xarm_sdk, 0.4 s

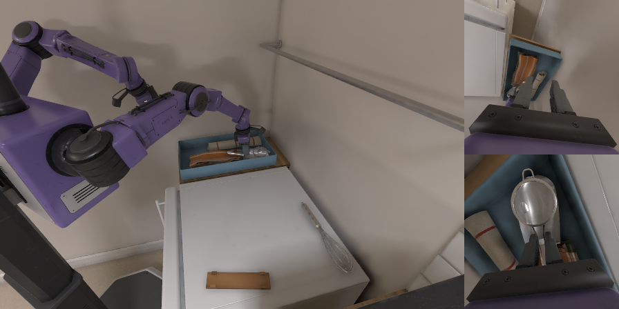R 681 -333 52, 18 -6 -98, -92 -35 -15, 17. L 430 -52 299, 42 -2 -91, 59 77 26, 36. Base. Camera -139 -676 644, 73 38 -57, 45 -89 -2
right.set_servo_cartesian([680.7, -332.7, 51.8, -171.5, -7.1, -70.2])
right.set_gripper_position(156)
left.set_servo_cartesian([430.1, -52.3, 299.2, 164.3, 19.3, 137.0])
left.set_gripper_position(327)
base.move(0.0, 0.0, 0.0)

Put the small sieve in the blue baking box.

right.set_servo_cartesian([681.0, -332.7, 52.6, -171.8, -7.0, -70.2])
right.set_gripper_position(126)
left.set_servo_cartesian([431.5, -52.8, 298.5, 164.4, 19.2, 137.0])
base.move(-0.1, 0.0, 0.0)
